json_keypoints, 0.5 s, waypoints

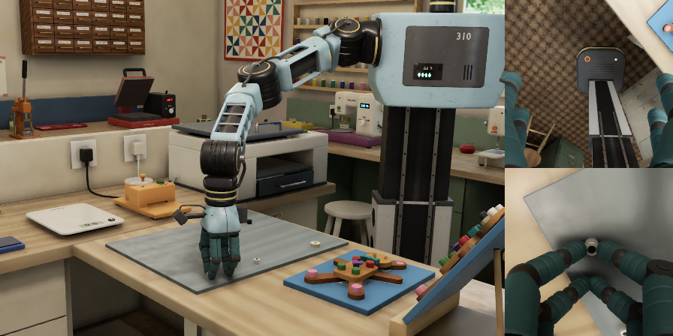R 501 -508 23, 0 0 -100, -92 -39 0, 7, tips 18 -9 131, 19 14 131, -19 6 130, -19 -5 131. L 396 112 400, 0 0 -100, 0 -100 0, 112, tips 19 66 131, 19 -66 131, -19 -66 131, -19 66 131. Base. Camera 1587 -414 455, -98 -3 -21, -3 100 2
{"right": {"points": [501.0, -507.0, 143.2, 513.7, -502.3, 23.3, 489.0, -512.7, 23.2], "thumb": [18.4, -8.9, 131.0], "index": [18.6, 14.2, 130.6], "middle": [-18.6, 6.3, 130.3], "ring": [-18.6, -5.2, 130.7]}, "left": {"points": [396.2, 111.7, 519.6, 396.2, 45.9, 399.6, 396.0, 177.6, 399.7], "thumb": [18.6, 66.1, 131.0], "index": [18.6, -66.1, 131.0], "middle": [-18.6, -66.1, 131.0], "ring": [-18.6, 66.2, 131.0]}, "base": [0.0, 0.0, 0.000]}

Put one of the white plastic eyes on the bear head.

{"right": {"points": [490.7, -459.6, 198.6, 500.4, -456.3, 78.6, 481.9, -463.9, 78.6], "thumb": [18.4, -1.8, 128.3], "index": [18.6, 2.6, 126.0], "middle": [-18.6, -3.3, 125.6], "ring": [-18.6, 5.4, 125.9]}, "left": {"points": [396.4, 111.5, 519.6, 396.3, 45.6, 399.6, 396.2, 177.3, 399.6]}}
